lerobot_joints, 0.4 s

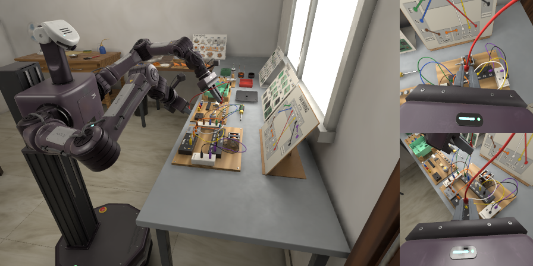R joints 97 35 -69 109 -69 -4 123, 521 39 245, 43 58 -69, 71 -69 -13, 10. L joints 124 39 -108 85 -62 10 -67, 665 163 246, 56 -23 -80, -45 -89 -6, 10. Torso joints 595. Base. Camera 606 -853 657, -3 86 -50, 100 3 -1
{"right_j1.pos": 97.3, "right_j2.pos": 34.5, "right_j3.pos": -69.1, "right_j4.pos": 108.6, "right_j5.pos": -68.8, "right_j6.pos": -4.5, "right_j7.pos": 123.2, "right_grip.pos": 9, "left_j1.pos": 124.1, "left_j2.pos": 39.2, "left_j3.pos": -108.0, "left_j4.pos": 85.2, "left_j5.pos": -61.6, "left_j6.pos": 9.7, "left_j7.pos": -66.9, "left_grip.pos": 9, "t1.pos": 595.3, "forward.pos": 0.0, "left.pos": 0.0, "turn_left.pos": 0.0}

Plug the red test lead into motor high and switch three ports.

{"right_j1.pos": 90.0, "right_j2.pos": 33.9, "right_j3.pos": -78.1, "right_j4.pos": 113.9, "right_j5.pos": -61.5, "right_j6.pos": -18.9, "right_j7.pos": 118.8, "right_grip.pos": 0, "left_j1.pos": 113.4, "left_j2.pos": 51.4, "left_j3.pos": -110.4, "left_j4.pos": 98.3, "left_j5.pos": -44.8, "left_j6.pos": -2.5, "left_j7.pos": -67.8, "left_grip.pos": 0, "t1.pos": 594.7, "forward.pos": 0.0, "left.pos": 0.0, "turn_left.pos": 0.0}
